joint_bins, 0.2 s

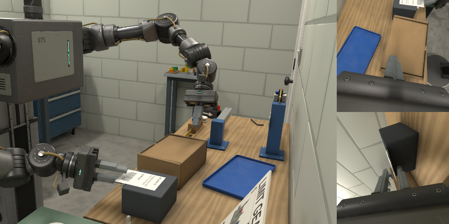R joints 43 59 -97 120 45 -27 -39, 545 -253 78, 91 37 -17, -18 0 -98, 22. L joints 104 19 -128 73 -18 36 -108, 659 63 151, 4 -64 -77, -99 6 -11, 0. Torso joints 748. Base. Camera 922 -947 482, -33 90 -27, 94 35 4

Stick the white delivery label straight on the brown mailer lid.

128 128 128 127 127 128 129 51 128 128 128 127 128 129 128 1 128 128 128 128
